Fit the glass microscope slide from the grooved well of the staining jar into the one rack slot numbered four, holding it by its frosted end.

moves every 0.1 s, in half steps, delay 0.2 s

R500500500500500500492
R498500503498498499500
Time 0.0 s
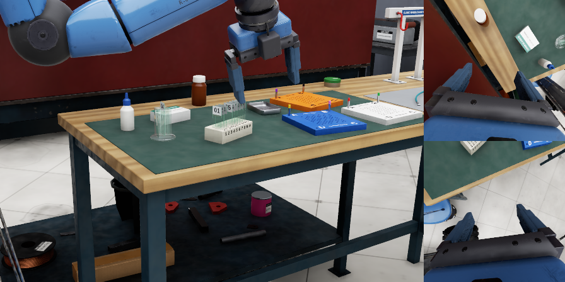C517 R525551487518591537592471527094e441522447 L458541617507600505483506402094e398511565

R495498506498496496483
R482500519496490489500
R468502538491480483475
R452504556487472477500
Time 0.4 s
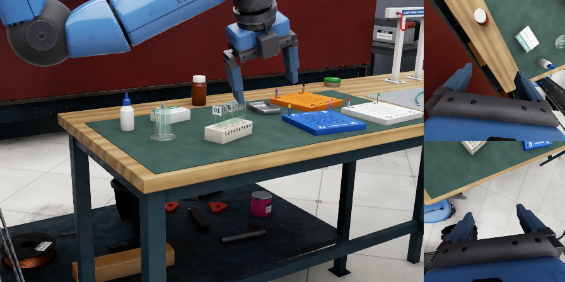C517 R523551489520591536589468531080e438523447 L459542617507600505483506402094e398511565

R442504572485466471492
R434506578482462468500
R433508580479460471492
R434510578480460474500
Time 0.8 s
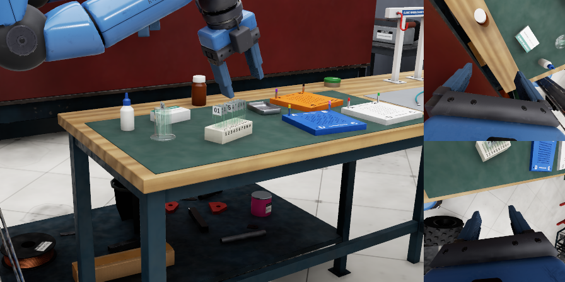C517 R511552504530590531570457556061e428525447 L458542617507600505483506402094e398511565

R434510578480460474492
R435512581478460476500
R433514580477458477495
R433516580476456476500
